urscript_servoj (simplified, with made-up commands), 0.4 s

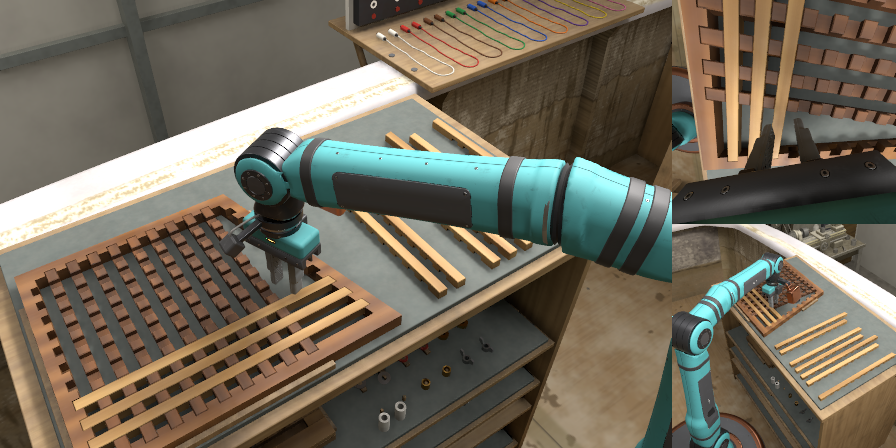R joints -45 3 97 0 80 98, 506 443 73, -1 0 -100, 81 59 0, 28. Camera -142 564 788, 70 -22 -67, -32 -95 -2
servoj([-0.7822, 0.0554, 1.6915, 0.0040, 1.3946, 1.7189])
rq_move(190)

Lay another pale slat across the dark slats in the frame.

servoj([-0.5979, 0.0072, 1.7464, -0.0032, 1.3872, 1.2121])
